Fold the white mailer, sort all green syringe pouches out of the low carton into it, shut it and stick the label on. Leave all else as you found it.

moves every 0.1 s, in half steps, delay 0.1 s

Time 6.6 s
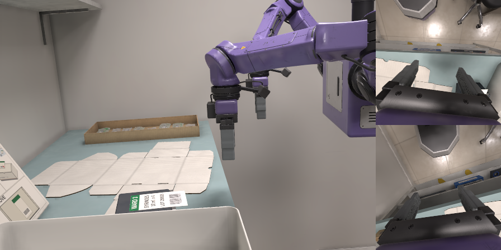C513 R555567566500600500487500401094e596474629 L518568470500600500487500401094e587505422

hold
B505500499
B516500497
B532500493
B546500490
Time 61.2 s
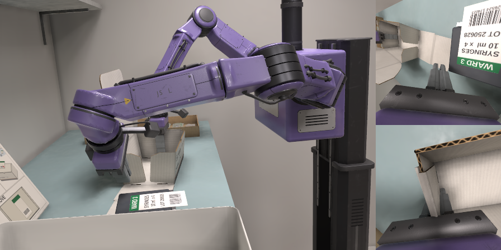C513 R470593560500600500490500400013e511484608 L458570445506579561493561421005e537517427

R498504500500498500500 L505468580473498507540
R498502500 L508454612461498510531
L511458616459496511500e521436512
L507468616459498511500e503440526
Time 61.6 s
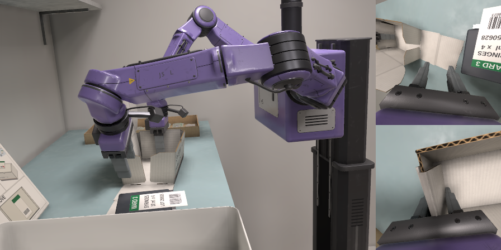C513 R469593560500600500491500400035e511484608 L459566456502587550491550414046e541510426

R500504502502500500500 L501482619459498509500e485440542
R498504504512500499500 L495498621459498509500
R499502508526500497500 L491512620459498511500
R499502510534500496500 L488530612459498511500
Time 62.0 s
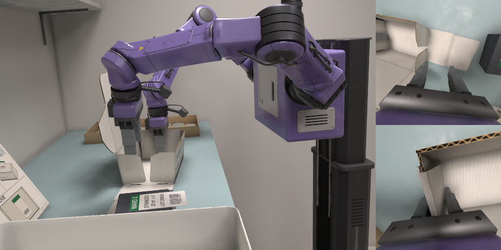C513 R469593560500600502491502400035e512484607 L460562478496597525491525404050e539498433

R501502508536500496500 L487548598463498510500e444462597
R501502508526500497500 L484578574475498507500e444492577
R501502506514500498487 L483600550488498503484e447522548
L486604524
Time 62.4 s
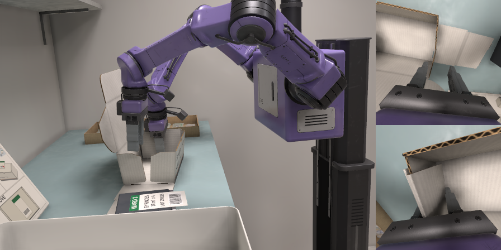C513 R470593562502598521491521403035e512484596 L458569496490600502491501400050e530491450

R500504502 L489588509
L494556501
hold
hold
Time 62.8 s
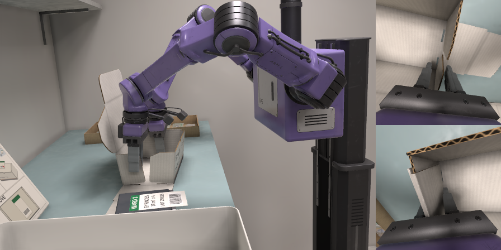C513 R469593562502598521491521403026e512484597 L456585500490600501492500400034e523496454

hold
hold
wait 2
L504498500
hold
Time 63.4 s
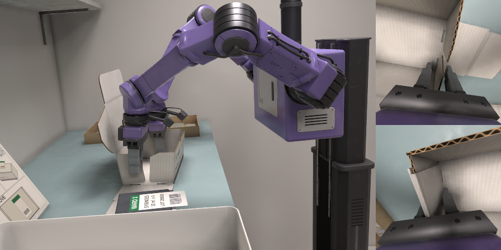C513 R469593562502598520491520403026e512484597 L456586499490599501492500400034e523496454

hold
hold
L496502498500502500486
L494504499
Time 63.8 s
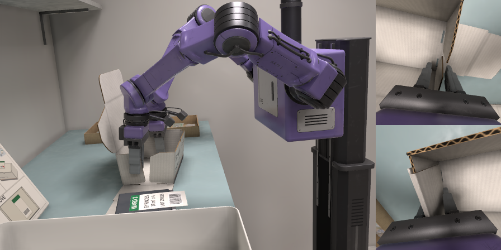C513 R469593562502598520491520403026e512484597 L457586499490599501492500400032e523496453

L494504499
hold
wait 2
L500500500500500500486
hold
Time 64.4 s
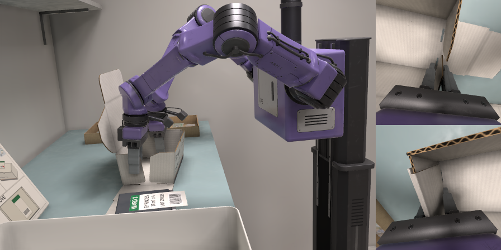C513 R469593562502598520491520403026e512484597 L456586499490599501491500400020e523497453

hold
hold
L500502498500498504500
L502506498501498510500
L504508498502500516500
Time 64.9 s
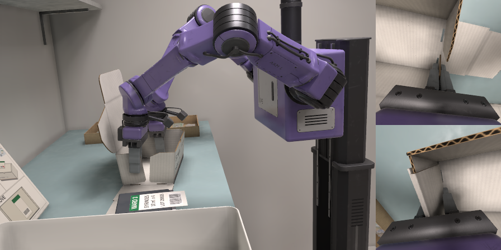C513 R469593562502598520491520403026e512484597 L456586499489599501491500400007e523496453

L506512499502500518500
L506512499502500514500
L504512500501500508500
hold
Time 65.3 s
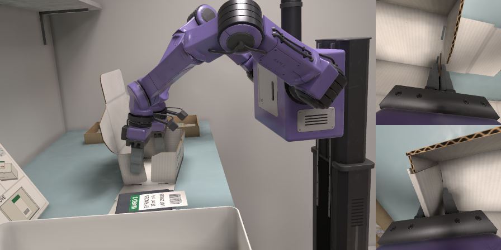C513 R470593562502598520492520402025e512484597 L456586499480598502491500400007e525494452

hold
hold
R498502502506500499509
hold
hold
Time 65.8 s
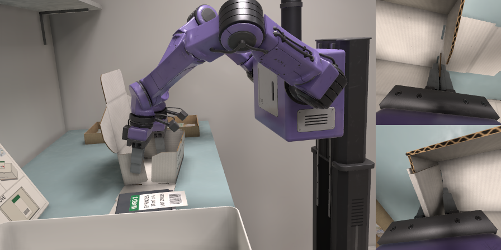C513 R470593562502598520492520402026e512484597 L456586499479598502491500400007e526494451

R498502502504500500509
hold
hold
R498502502504500500524
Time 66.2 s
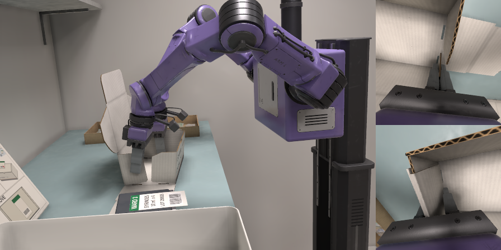C513 R470593562502598521492521403027e512484596 L456586499479598502491500400007e526494451

hold
hold
hold
hold
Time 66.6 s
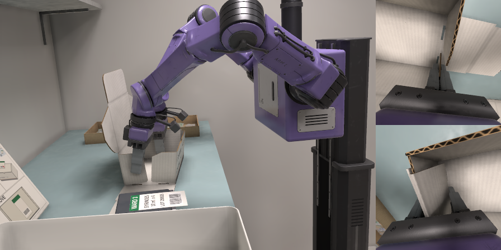C513 R470593562502597522492522403051e512484596 L456586499478598502491500400007e526494451

hold
L502510500500500504500e502504496
L504512500501500508500e505500493
L504512500501500512500e509494493
L504510498499500512500e510492495
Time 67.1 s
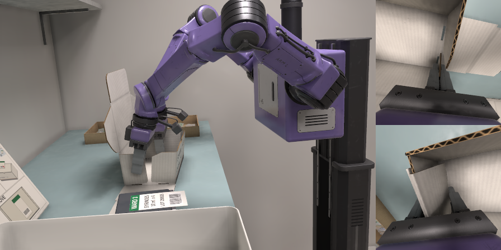C513 R470593562502597523492523403051e512484596 L457587499474597503491500400007e527494451

Le506494497
L502508500500500502500
hold
hold
R500502500500500500471
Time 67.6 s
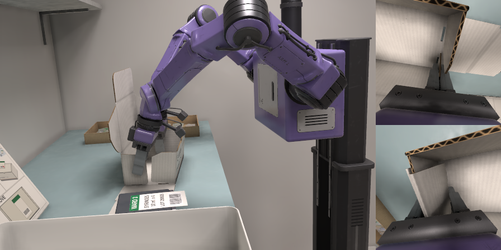C513 R470593562502597523492523403051e512484596 L457587499469595503491500400007e528492450

R500502500500498500500
hold
hold
hold
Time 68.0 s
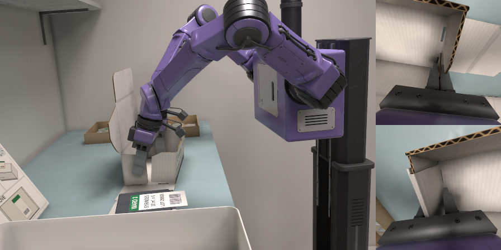C513 R470593562502598521492521403026e512484597 L457587499469595503491500400007e528492450

hold
hold
L500506498500500500525
hold
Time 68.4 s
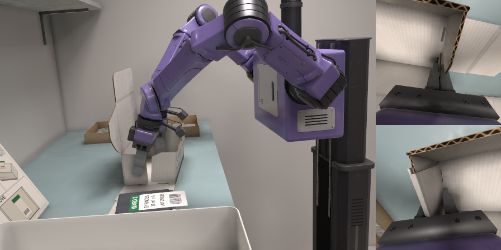C513 R470593562501598520492520402025e512484597 L457587499469595503491500400007e528492450

hold
hold
R500502502
hold
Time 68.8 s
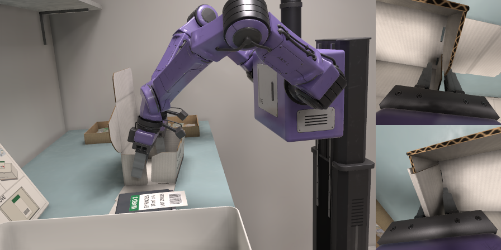C513 R470593562501598520492520402025e512484597 L457588499469595503491500400032e528493450

hold
L500500500
L502500500500500496500
L512504499498500484500
L522508498497498470500
L530508497498498462500
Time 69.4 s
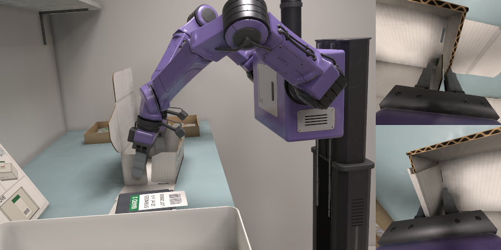C513 R470593562501598520492520402025e512484597 L458588499472596502491500400032e528493450

L534508498497498458500
L536508498497498458500
L532506498498498460500
L522504498497500472500
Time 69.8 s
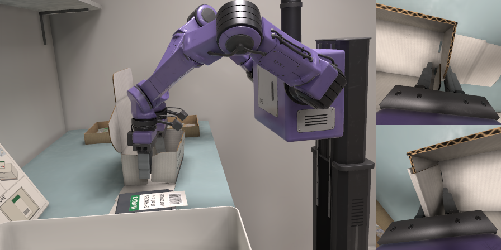C513 R470593562501598520492520402025e512484597 L464590498497600500492500400032e524496452

hold
hold
L500500500
hold
L500500500500500500475
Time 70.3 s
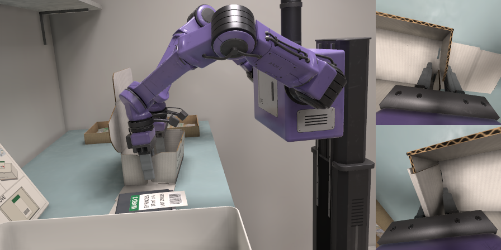C513 R470593562501598520492520402025e512484597 L466590498509600499492500400032e522497454

hold
hold
hold
hold
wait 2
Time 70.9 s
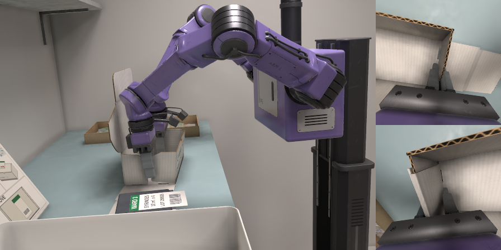C513 R470593562501598520492520402025e512484597 L466590498509600499492500400007e522497454

hold
R500502502506500499525
hold
hold
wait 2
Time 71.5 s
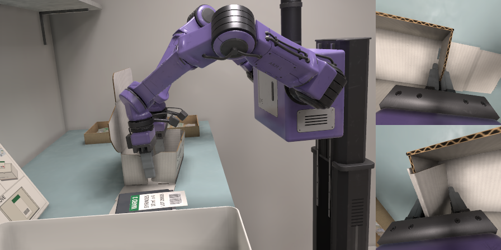C513 R470593562502598521492521403050e512484596 L466590498509600499492500400007e522497454

hold
hold
L498504500
L498508500
L496512500500500498500e494514499
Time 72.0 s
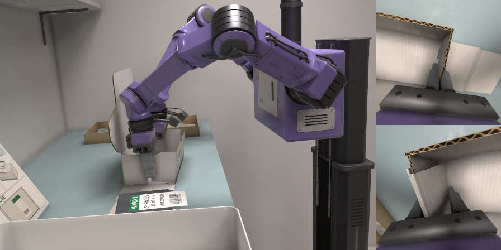C513 R470593562502597522492522403050e512484596 L466590498509600499492500400007e522497454

L496516500
L496520498
L496524498500500496500
hold
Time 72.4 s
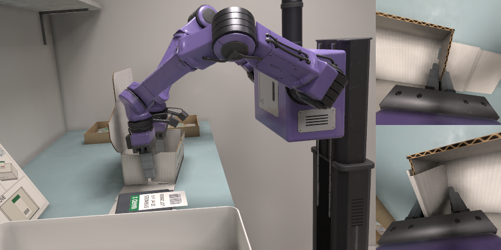C513 R470593562502597522492522403050e512484596 L466590498509600499492500400008e521499454

L496520498
hold
hold
L498516500
L496518500
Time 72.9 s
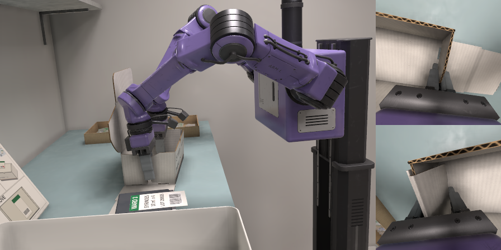C513 R470593562502597522492522403050e512484596 L466592498510599499492500400007e521499455

L496520500
L496522498
hold
hold
